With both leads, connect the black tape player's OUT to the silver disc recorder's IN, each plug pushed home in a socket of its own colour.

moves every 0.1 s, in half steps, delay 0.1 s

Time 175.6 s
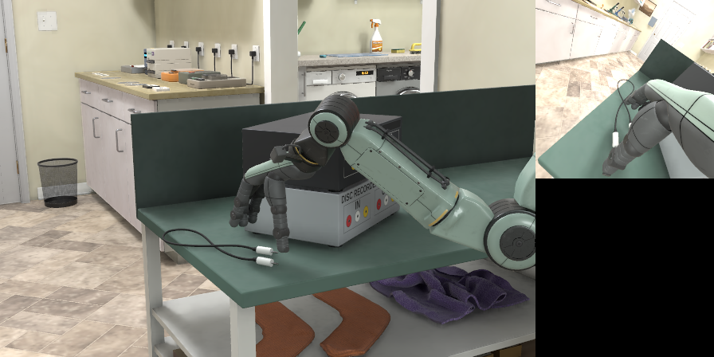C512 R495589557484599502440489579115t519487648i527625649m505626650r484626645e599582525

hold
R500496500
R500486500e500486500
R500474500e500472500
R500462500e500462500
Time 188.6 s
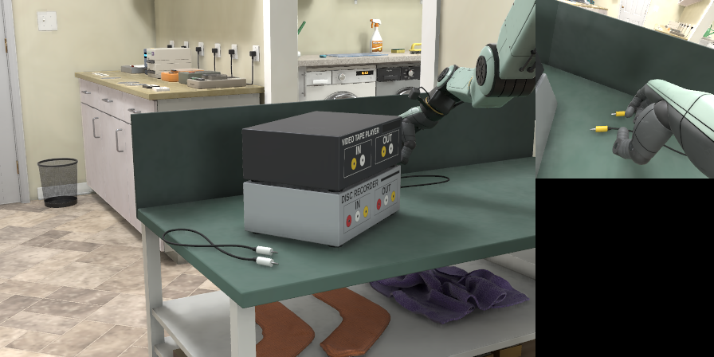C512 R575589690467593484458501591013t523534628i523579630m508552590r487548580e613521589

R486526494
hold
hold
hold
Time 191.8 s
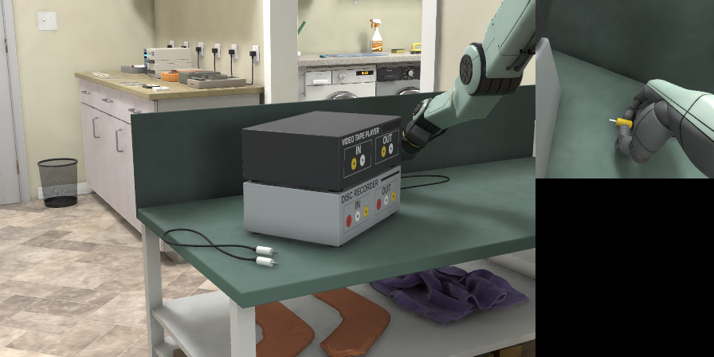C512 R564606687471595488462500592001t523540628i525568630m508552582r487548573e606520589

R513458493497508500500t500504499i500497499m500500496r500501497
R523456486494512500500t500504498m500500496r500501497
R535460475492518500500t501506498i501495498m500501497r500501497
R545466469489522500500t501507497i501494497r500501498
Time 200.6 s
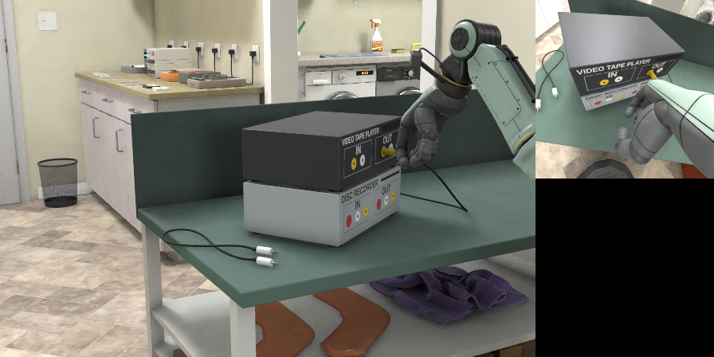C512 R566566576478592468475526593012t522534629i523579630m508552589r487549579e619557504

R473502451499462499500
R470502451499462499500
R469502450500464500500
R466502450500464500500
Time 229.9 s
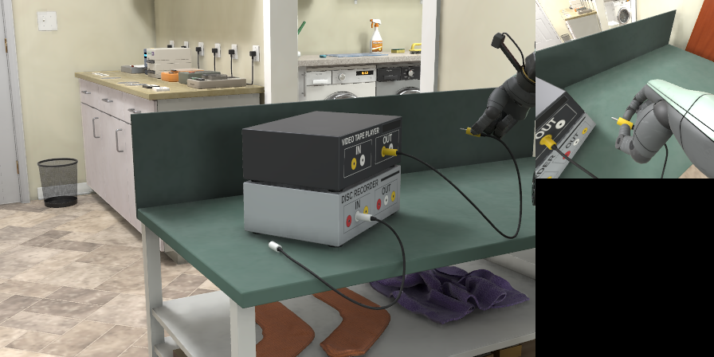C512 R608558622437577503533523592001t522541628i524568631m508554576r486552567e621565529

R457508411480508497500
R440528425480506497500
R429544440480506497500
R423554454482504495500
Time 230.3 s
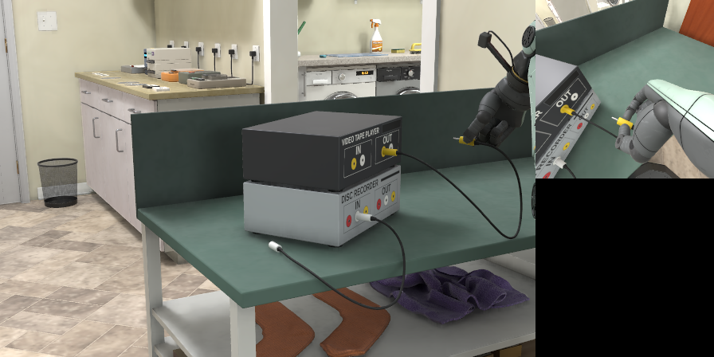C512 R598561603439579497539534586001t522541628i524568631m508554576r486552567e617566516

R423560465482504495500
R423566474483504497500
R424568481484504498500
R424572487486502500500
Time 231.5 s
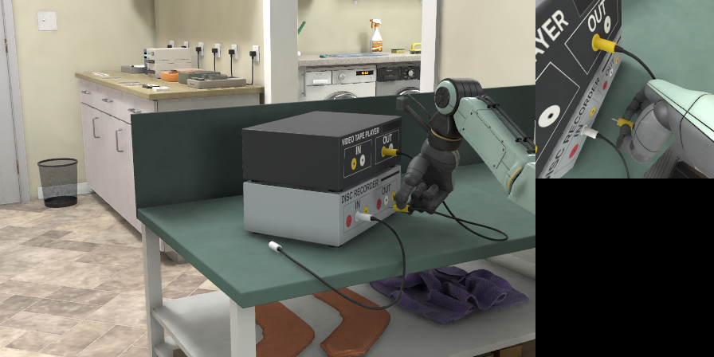C512 R566592594442579482545550574000t521542628i524568631m508554576r486552567e618566505

hold
hold
R503498500
hold
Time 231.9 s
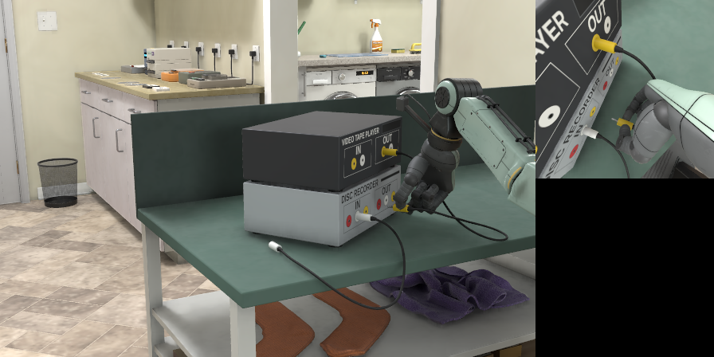C512 R566591594442579482545550574001t521541628i524568631m508554575r486552567e618566505

R500500500
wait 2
R484508509
R464520520501500501500
R457524524
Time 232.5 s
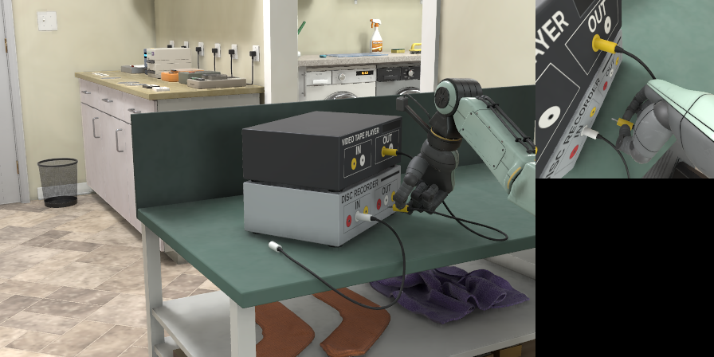C512 R565592594442579482545550574001t521541628i524568631m508554575r486552567e617566506

R464520520501500501500t502506498i501493497
R476510515t502507497i501492496
R486502511t502508497i502492496
R490500507t502505498i501494497
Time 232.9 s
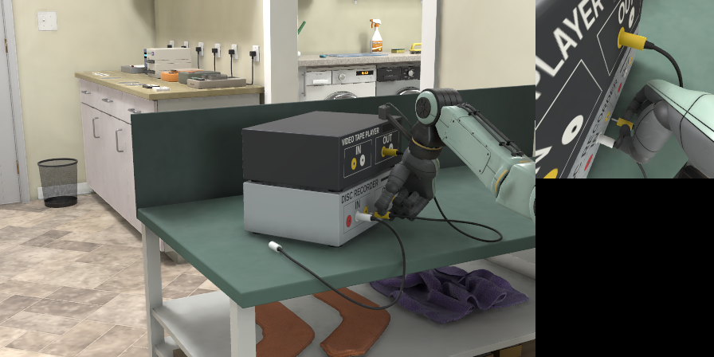C512 R557596599441579483545550574001t521541628i524568631m508554575r486552567e616566511

R487498507
R491498505
R497500503
hold
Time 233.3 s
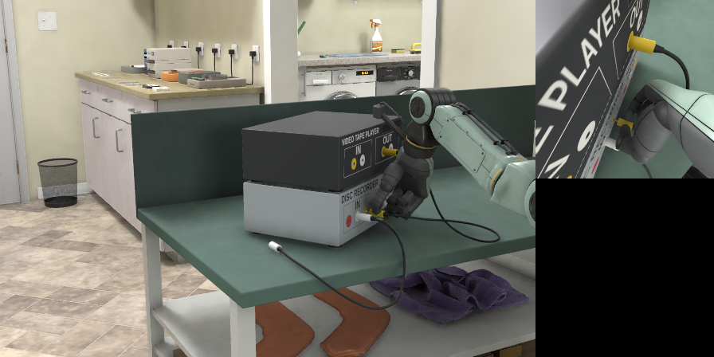C512 R554596601441579483545550574001t521541628i524568631m508554575r486552567e614566513

Rt502506498
hold
R496500501t502509497i502491495m500500501r501499501
R491496503t502511496i502489494
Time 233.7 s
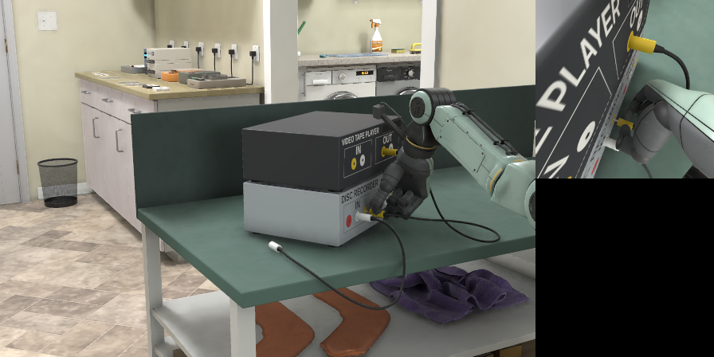C512 R554596601441579483545550574001t521541628i524568631m508554575r486552567e614566513

R490496504t503513495i503487493
R491502505t503515493i503485491
R493504504t503516492i503483489
R493502504t504518491i502480487
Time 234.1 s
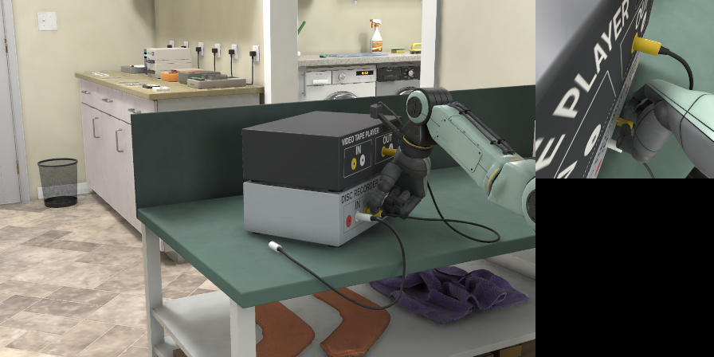C512 R553596601441579483545550574000t520542628i527568632m508554576r487551568e614566514

R490500504t505520489i502479485
R489500505t506521488i504478485
R487498507
R488496508r499501499
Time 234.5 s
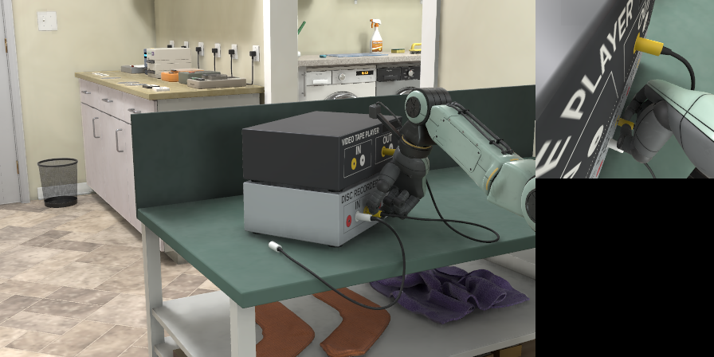C512 R553596602441579483545550574000t520543628i524568631m508554576r487551568e614566515

R488498508i505478485
R487500507
R487500507
R487502507
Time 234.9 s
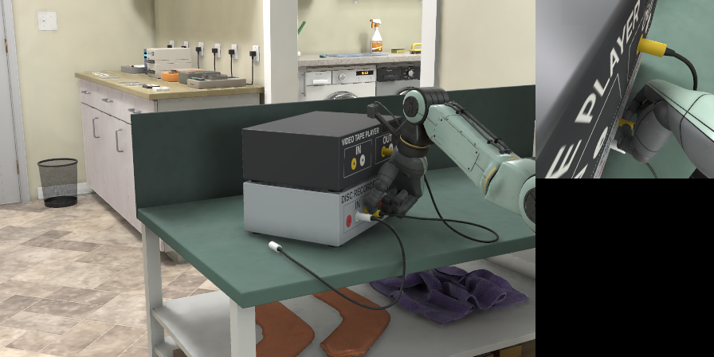C512 R552596602441579483545550574000t519543628i524568631m508554576r486552567e613566516

hold
R487502507
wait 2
R491502503t504515493i503485491
R497502500t501504498i501496498
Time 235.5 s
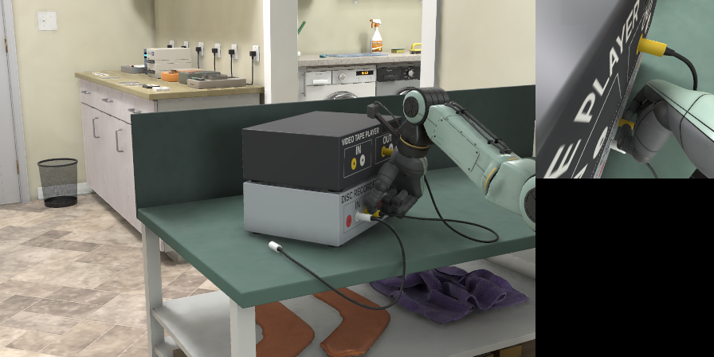C512 R552596602441579483545550574000t519542628i524568631m508554576r486552567e613566516

R497502500t500499500i499500500
Rt499499500i499501500
R497500500t500499500
R500498500i500501500
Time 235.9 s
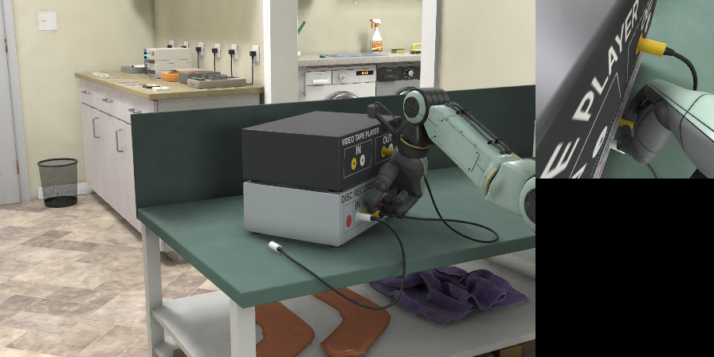C512 R552596602441579483545550574002t519541628i524569631m508554576r486552567e613566515

R508490500t500497500i499503500
R520482498t501492501i498510499m500499505r500498504
R536474480t502491502m500498508r500499506
R545472463t502495500i499506499m500498509r501499506
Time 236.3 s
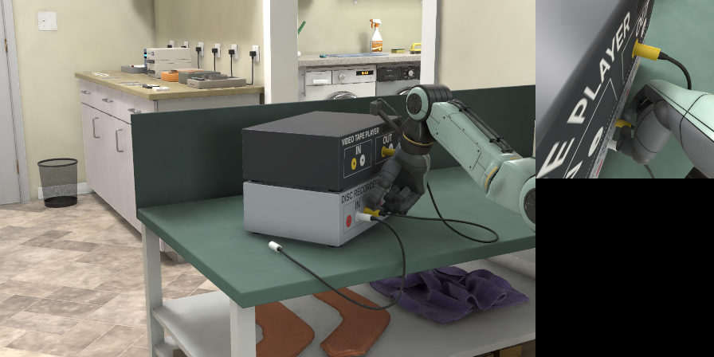C512 R554594602441579483545550574007t519537628i524573631m508553577r486552568e614566515

R530482471t502500500i500501500m500500507r501499507
Rm500501505
Rr500498505
Rm500500502
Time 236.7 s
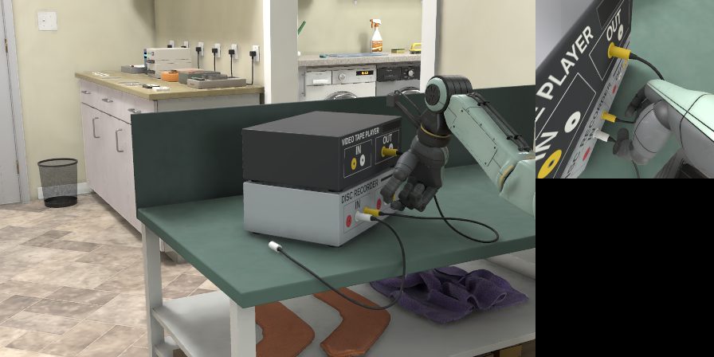C512 R560590596441579483545550574013t522533629i523579631m508552587r487550576e616566510

R500500500r500499502
hold
R496488490501502499500
R488468476504504499500
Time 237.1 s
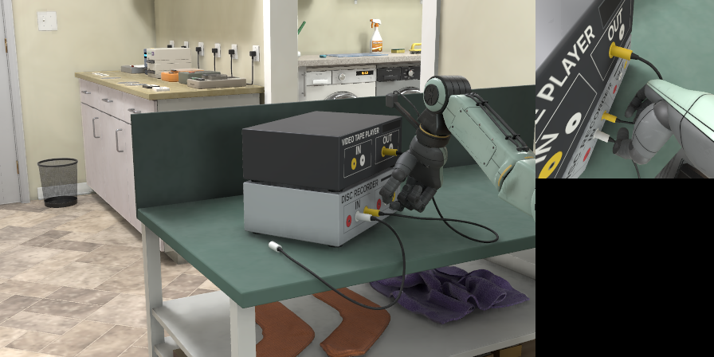C512 R560590597441579483545550574013t522534629i523579631m508552589r487548579e616566510

R478456463506508497500
R467456454509514497500
R460462449510516496500
R456484451510516496500
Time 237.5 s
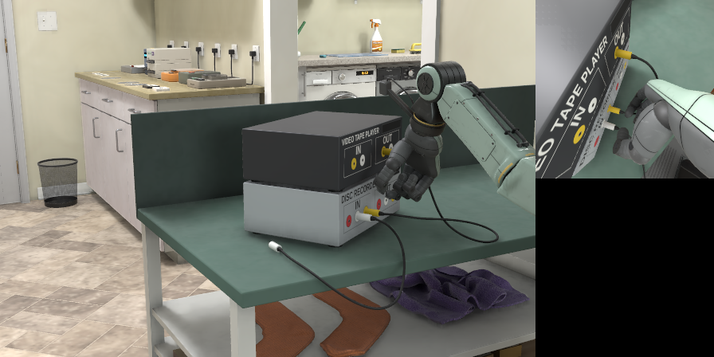C512 R556582590442581491551545573013t522534629i523579631m508552589r487548579e618566508

R454508455509514497500
R454520455509514497500
R454526455507514496500
R453530454509516495500
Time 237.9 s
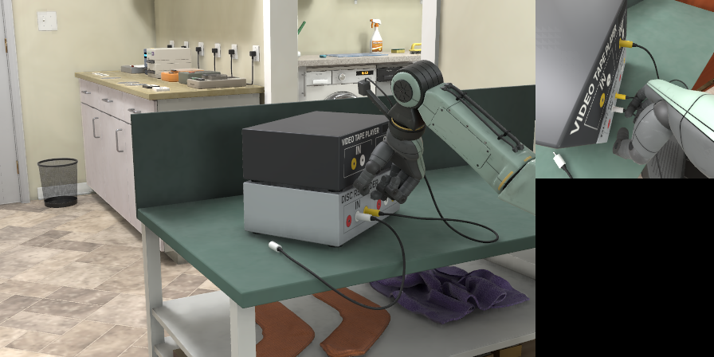C512 R546582580444583505561537570013t522534629i523579631m508552589r487548579e621566506

R453534454509516495500
R447536453509516495500
R436536453510518493500
R428534456512520492500
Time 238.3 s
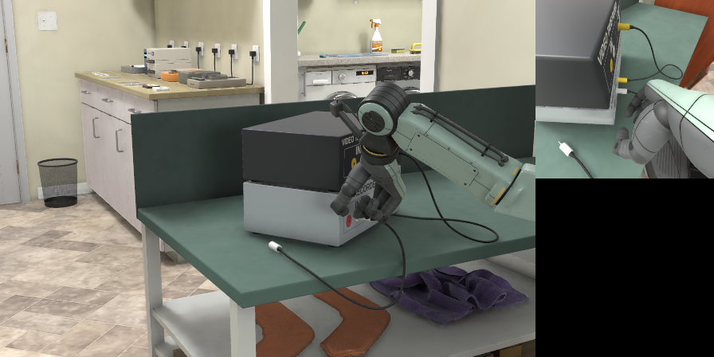C512 R536589570449584518571529564013t522534629i523579631m508552589r487548579e619566509

R423532471514520492500
R418530489514518492500
R419526511510514490500
R423522532506512489500
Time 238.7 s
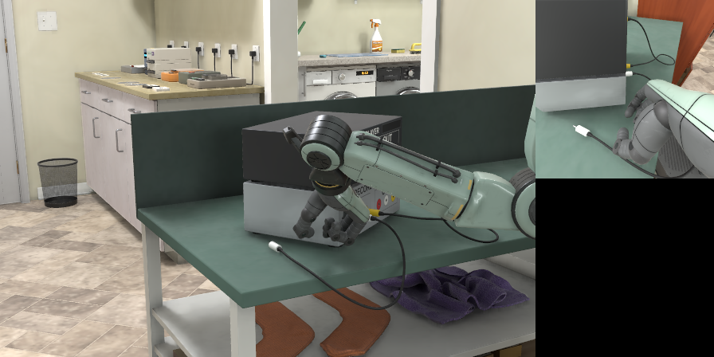C512 R519596564459584535582517555013t522534629i523579631m508552589r487548579e602565513

R427514542505512487500
R432502542500514486500
R445494535499514487500
R473494518
